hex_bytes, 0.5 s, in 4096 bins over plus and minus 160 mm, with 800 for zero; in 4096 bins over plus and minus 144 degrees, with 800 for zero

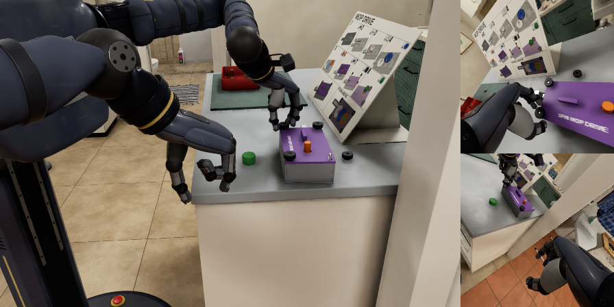R -47 281 449, 0 100 0, 90 0 43, 27, tips 15 17 124, 15 75 125, 6 43 74, -10 41 66, -21 39 59. L 113 336 819, 0 100 -2, -77 -1 -64, 32, tips 15 -23 124, 24 -70 125, 6 -71 125, -10 -40 66, -21 -39 59. Base. Camera 1286, -2 45 89, 100 4 0

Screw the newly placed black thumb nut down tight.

800800800800800800B908008008008008008008008008008008008008008008008117FF7FF8038035E9A9D800800800800800800800800800800800800800800800800800800
